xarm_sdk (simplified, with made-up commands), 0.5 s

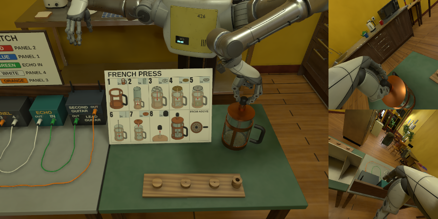R 382 -413 325, 0 0 -100, 100 0 0, 104, tips 9 -10 133, 25 112 135, 7 113 135, -11 113 131. L 501 272 227, 1 0 -100, 14 -99 0, 18, tips 16 -34 133, 26 -66 134, 8 -70 134, -11 -47 60. Base. Camera 1242 217 803, -71 -23 -67, -30 95 -2
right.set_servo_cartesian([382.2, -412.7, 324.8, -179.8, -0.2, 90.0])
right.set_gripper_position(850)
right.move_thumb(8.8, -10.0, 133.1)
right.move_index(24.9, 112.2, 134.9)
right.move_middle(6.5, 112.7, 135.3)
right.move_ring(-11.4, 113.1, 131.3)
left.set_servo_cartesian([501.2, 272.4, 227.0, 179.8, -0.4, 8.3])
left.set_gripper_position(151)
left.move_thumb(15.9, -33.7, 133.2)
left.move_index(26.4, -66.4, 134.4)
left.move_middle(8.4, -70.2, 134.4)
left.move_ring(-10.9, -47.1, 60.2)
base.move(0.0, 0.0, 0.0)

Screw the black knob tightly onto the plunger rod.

right.set_servo_cartesian([382.7, -412.3, 324.8, -179.8, -0.2, 90.0])
left.set_servo_cartesian([501.4, 274.2, 230.6, 179.8, -0.3, 40.0])
left.set_gripper_position(28)
left.move_thumb(9.3, -60.6, 123.3)
left.move_index(24.3, -57.7, 131.6)
left.move_middle(6.0, -52.8, 126.6)
left.move_ring(-10.9, -47.2, 60.2)
